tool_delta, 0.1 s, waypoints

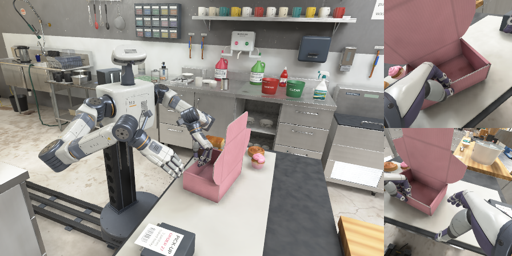R -71 473 749, 19 90 40, 91 0 -42, 90, tips 15 -6 124, 21 99 126, 4 100 125, -12 100 122, -28 99 105. L 49 551 897, -17 95 -26, -83 0 55, 0, tips 15 -37 125, 21 -52 126, 4 -52 124, -13 -51 123, -28 -50 109. Camera 1484, 1 39 92, 100 -3 0

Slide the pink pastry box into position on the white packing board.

R500495501499500501480t500513500i500489500m500489500r500490500l500493503 L501500498500500500504t500503500i501495500m500496500r500496500l500496500
